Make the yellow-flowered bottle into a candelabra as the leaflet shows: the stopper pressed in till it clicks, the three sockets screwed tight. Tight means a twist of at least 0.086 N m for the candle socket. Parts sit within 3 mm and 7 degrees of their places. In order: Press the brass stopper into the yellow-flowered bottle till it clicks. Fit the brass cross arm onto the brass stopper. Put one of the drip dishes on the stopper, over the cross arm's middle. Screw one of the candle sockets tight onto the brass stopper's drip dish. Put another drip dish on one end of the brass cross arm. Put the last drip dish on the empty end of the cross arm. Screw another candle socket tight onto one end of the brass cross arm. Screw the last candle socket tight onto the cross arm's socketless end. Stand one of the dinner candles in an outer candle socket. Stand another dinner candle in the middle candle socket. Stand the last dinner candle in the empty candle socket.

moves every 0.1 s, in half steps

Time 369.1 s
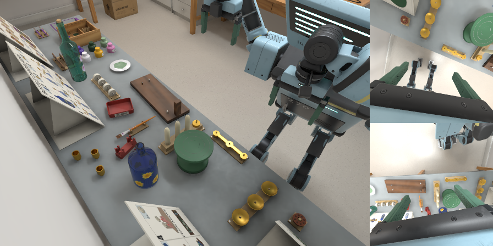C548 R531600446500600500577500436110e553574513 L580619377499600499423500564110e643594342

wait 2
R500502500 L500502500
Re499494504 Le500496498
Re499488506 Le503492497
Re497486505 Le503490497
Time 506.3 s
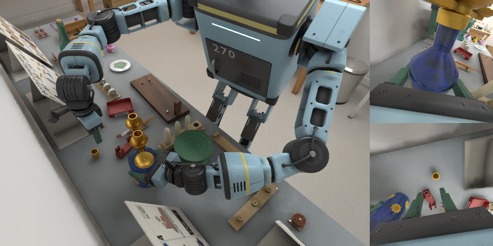C548 R427660382500600500428500569042e432599459 L465667364418534546549500587088e585633348

R462576505500460502500
R477562503500474502500
R492546500
R500526500
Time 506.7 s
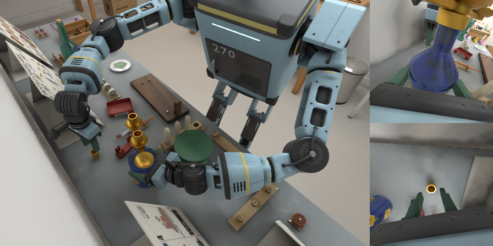C548 R422674382500600500415500553042e434605457 L465667364418534546549500587088e586633348

R500510500
hold
hold
hold
R500510500
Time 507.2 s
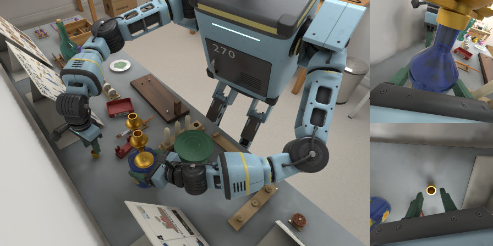C548 R422675382500600500415500553042e434606457 L465667364418534546549500587088e585633348

R500520500
R502532500
R502538500
R500536500
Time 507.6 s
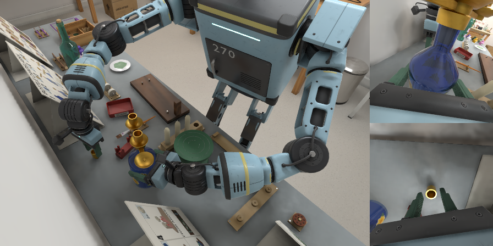C548 R422682382500600500416500554042e435609456 L465667364418534546549500587088e585633348

R500526500
R500512500
R500504500
hold
hold
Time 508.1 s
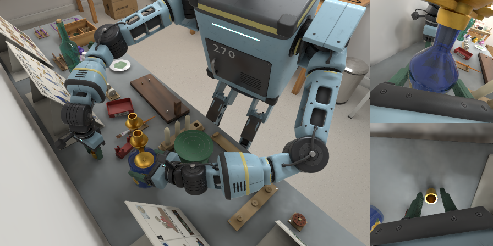C548 R422685382500600500415500553042e436611456 L465667364418534546549500587088e585633348

R500498500500500500460
R500498500500500500460
R500500500500500500463
hold
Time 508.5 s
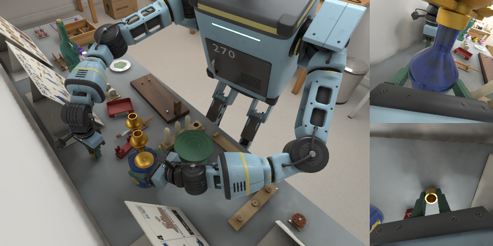C548 R422685382500600500415500553026e436611456 L465667364418534546549500587088e585633348

R500498500
R500484500
R503462497500498500500
R513436491500494500500
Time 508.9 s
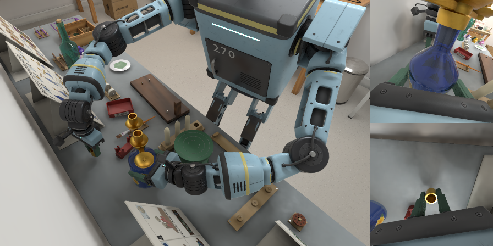C548 R422680382500600500415500553026e435609456 L465667364418534546549500587088e586633348

R525416483500488500500
R534402478500482500500
R539400475500480498500
R542400471500478498500
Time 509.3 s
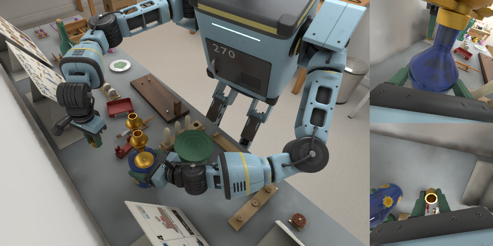C548 R430659377500600500409500541026e434600455 L465667364418534546549500587088e585633348

R545402470500476500500
R549406469500474500500
R552408465500474498500
R557412462500472498500
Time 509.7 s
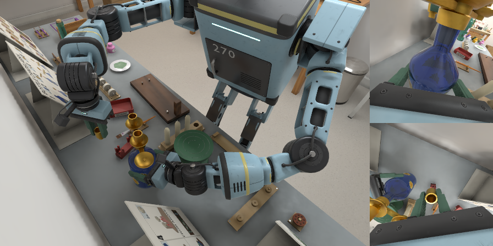C548 R441638370500600500403500522026e436590449 L465667364418534546549500587088e585633348

R561416459500468500500
R566422458500466500500
R569428455498464500500
R571440454498462500500
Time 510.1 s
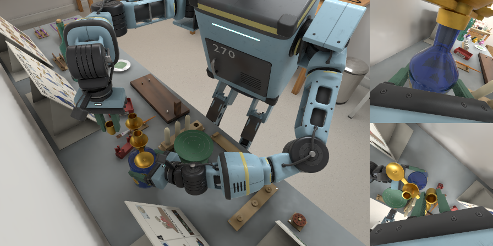C548 R455622361500600500400500496026e444582438 L465667364418534546549500587088e585633348

R573454454500462500500
R574478452500462500500
R571502454500464500500
R561532459498468500500
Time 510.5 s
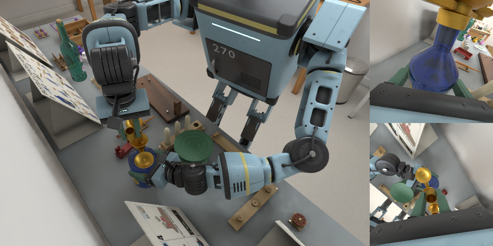C548 R471619351500600500405500468026e457578427 L465667364418534546549500587088e585633348

R549554469498474500500
R527556484
R508542494500496500500
R500524500
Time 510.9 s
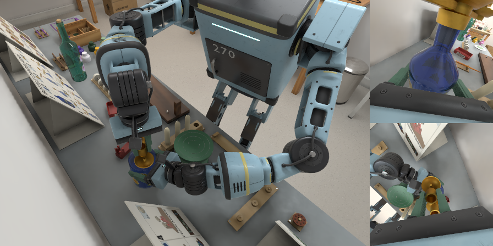C548 R476629348500600500408500460026e461583423 L465667364418534546549500587088e586633348

hold
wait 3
R500498498
R502498492
R505498489
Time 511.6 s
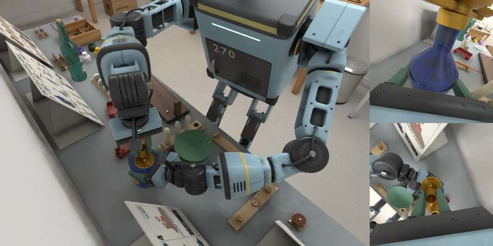C548 R476630347500600500408500460026e462584423 L465667364418534546549500587088e586633348

R505498489
R504498491
hold
R501502496
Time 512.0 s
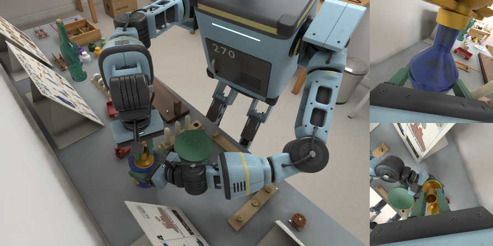C548 R477629345500600500408500460026e464583421 L465667364418534546549500587088e585633348

R498506500
R500510502
R500510502
R500510500
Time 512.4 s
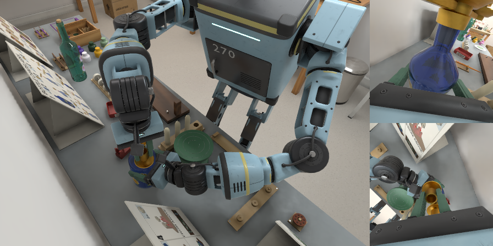C548 R477631345500600500408500460026e464584421 L465667364418534546549500587088e586633348

R500510500
hold
hold
hold
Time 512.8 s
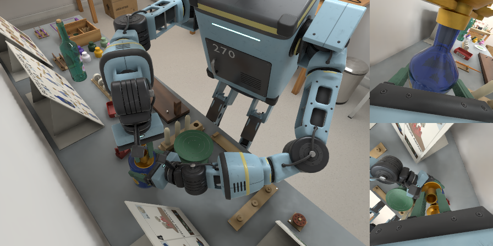C548 R477632345500600500408499460026e464585421 L465667364418534546549500587088e585633348

R500502500500548498500
R500502500502596499500
R500504500502614499500
R500504502502616499500
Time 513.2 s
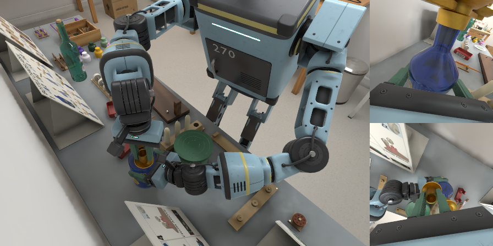C548 R477632345500600499403500526026e464585421 L465667364418534546550500587088e585633348

R500502502502616499500
R500504502502616499500
R500504502504616499500
R500504502504616499500
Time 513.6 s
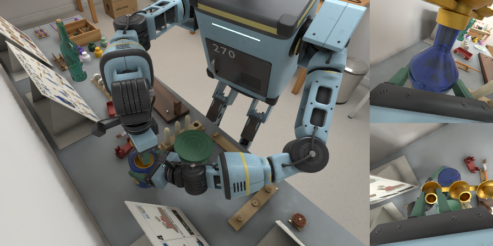C548 R477632345500600500458500591026e464585421 L465667364418534546549500587088e585633348

R500504502502616499500
R500504502502616499500
R500504502504616499500
R500504502504616499500
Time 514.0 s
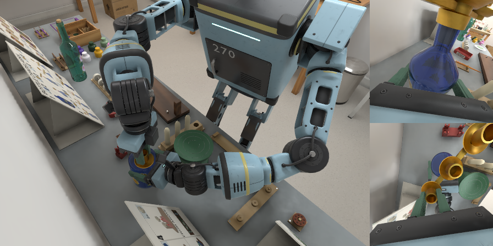C548 R477632345500600499542501591026e464585421 L465667364418534546549500587088e585633348

R499504504504616501500
R499504504504608499500
R499504504502568499500
hold
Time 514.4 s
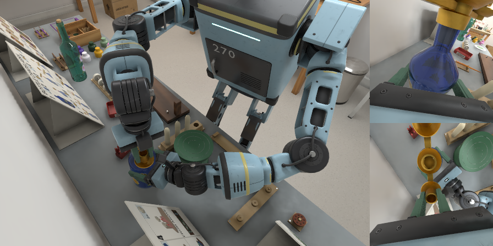C548 R477632345500600498587501549026e463586422 L465667364418534546549500587088e585633348

hold
hold
R500500500500500500500
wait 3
R500500500500500500510
hold
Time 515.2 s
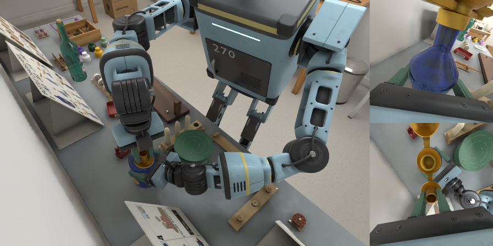C548 R477632345500600498588501548026e463586422 L465667364418534546549500587088e586633348

hold
hold
R500500502502484499500
R500502502502446499500
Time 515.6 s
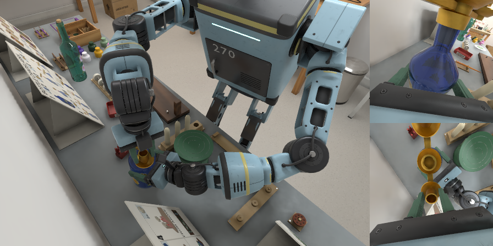C548 R477632345500600499585500552036e463586421 L465667364418534546549500587088e586633348

R500504500500412500500
R500502500498396500500
R500500500498392500500
R500500500498392500500
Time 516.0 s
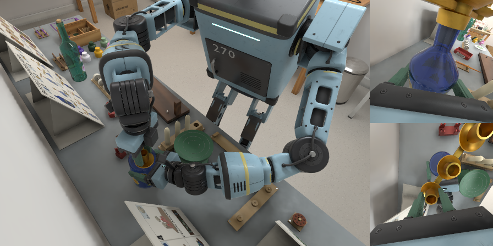C548 R477633345500600500529500596036e464586421 L465667364418534546549500587088e586633348

R500500500498390500500
R500500500498390500500
R500500500498390500500
R500500500498390500500
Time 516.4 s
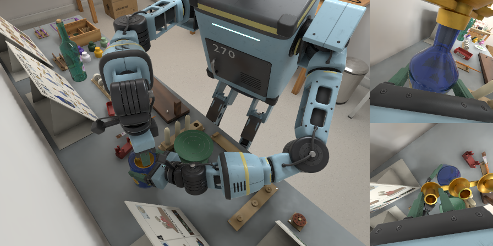C548 R477633345500600500449500586036e464585421 L465667364418534546549500587088e586633348

R500500500498390500500
R500500500498392500500
R500500500496392499500
R500500500498390500500
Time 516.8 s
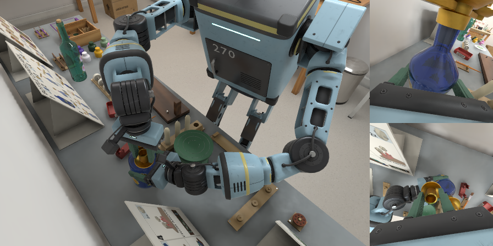C548 R477633345500600500402500522036e463585421 L465667364418534546549500587088e586633348

R500500500498390500500
R502500499498390500500
R500500500498390500500
R500500500498390500500
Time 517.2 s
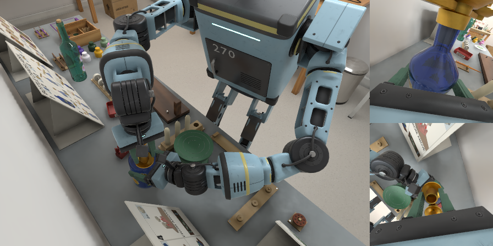C548 R477633345500600500418500443036e464585421 L465667364418534546549500587088e586633348

R500500500498390500500
R500502500498390500500
R500502500498392500500
R500500500498392500500
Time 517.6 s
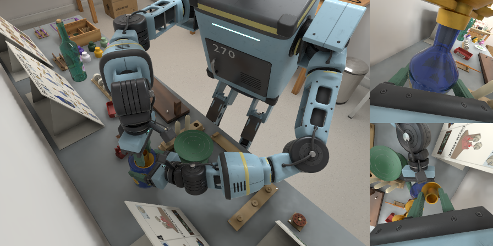C548 R477633345500600500487500401036e463585421 L465667364418534546549500587088e586633348

R500500500498390500500
R500500500498390500500
R500500500498390500500
R500500500498390500500
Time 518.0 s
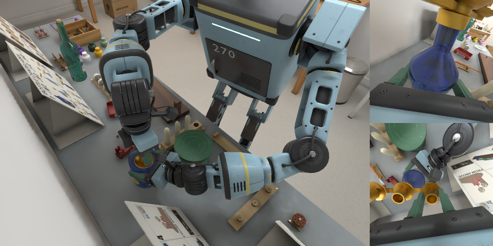C548 R477633345500600500564499423036e463585421 L465667364418534546549500587088e586633348

R498500500500402500500
R498500500500442500500
R502500500500480500500
hold
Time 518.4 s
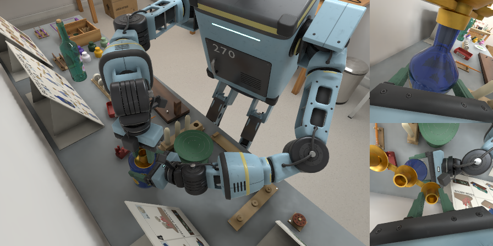C548 R477633345500600500592500460036e464585421 L465667364418534546549500587088e586633348

R500500500
R500500500500500500481
R500500500
hold
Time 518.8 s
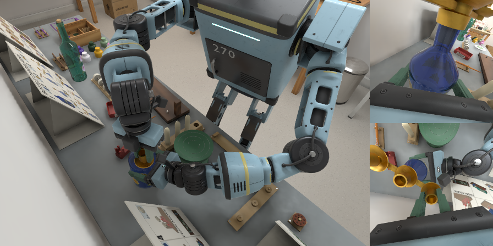C548 R477633345500600500592500461027e464585421 L465667364418534546549500587088e586633348

hold
R500500500500510500500
R500500500500550500500
R500500500502590500500
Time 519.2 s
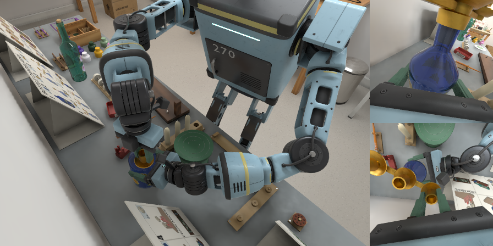C548 R477633345500600500584500446027e464585421 L465667364418534546550500587088e585633348

R498500500502606500500
R498500501502608500500
R498500501502610500500
R500502502504610501500
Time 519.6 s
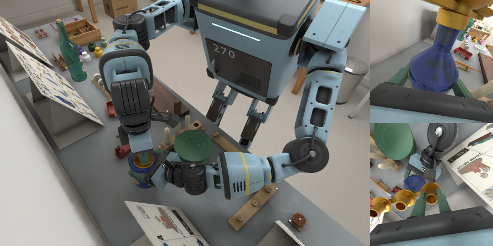C548 R477633345500600499519499402026e463585422 L465667364418534546550500587088e585632348

R500502502504610501500
R500502502504610501500
R499500504504610499500
R499502504504610499500
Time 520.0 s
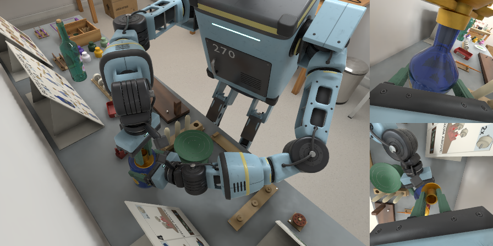C548 R477633345500600499441499419027e463585422 L465667364418534546549500587088e585632348

R499502504504610499500
R499502504504608499500
R499502504504608499500
R501502504504610499500
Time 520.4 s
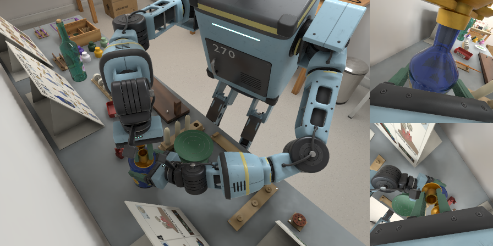C548 R477633345500600498401499488026e463585422 L465666364418534546549500587088e585632348

R501502504504610499500
R501502504505610497500
R501502502505610497500
R501502502505608497500
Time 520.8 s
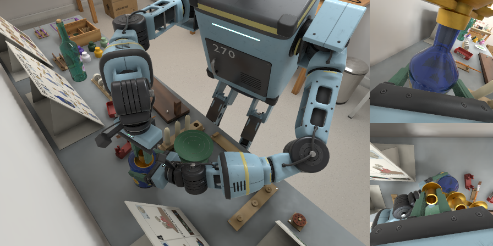C548 R476633345499600499424500566027e463585421 L465666364418534546549500587088e586632348

R501502502504608499500
R501502502504610499500
R501502502502610499500
R501502502502610499500
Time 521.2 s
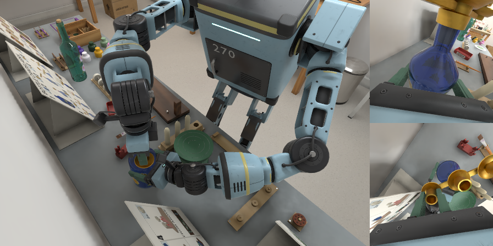C548 R476633345499600499497501600026e463585421 L465667364418534546549500587088e586633348

R501502502504610499500
R501502502504608499500
R501502502502608499500
R501502502502600499500
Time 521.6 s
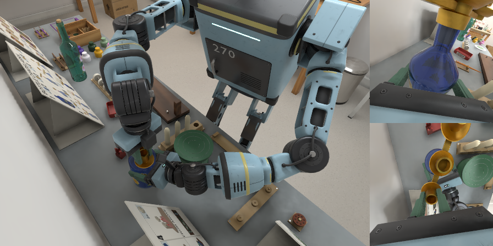C548 R477633345499600499571501571026e463585422 L465667364418534546549500587088e586633348

R502502500502560499500
R500502500502520499500
hold
hold
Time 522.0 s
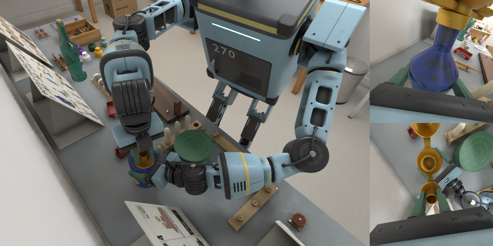C548 R477633345499600499587501549026e463585422 L465667364418534546549500587088e586633348

R502502500502500499510
hold
R500500500
hold
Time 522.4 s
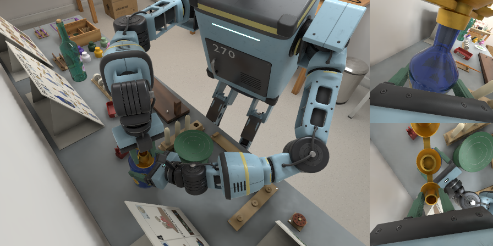C548 R477633345500600500587500549036e464586421 L465667364418534546549500587088e586633348

R500498500500488500500
R500500500498448500500
R500500500498410500500
R500500500498394500500
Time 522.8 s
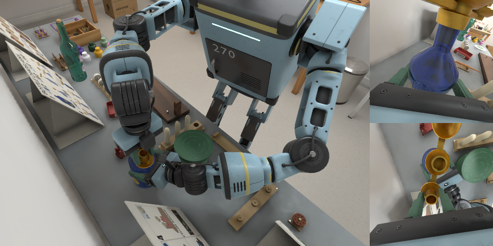C548 R477633345500600500564500577036e463585421 L465667364418534546549500587088e586633348

R500500500498392500500
R500500500498390500500
R500500500498390500500
R500500500498390500500
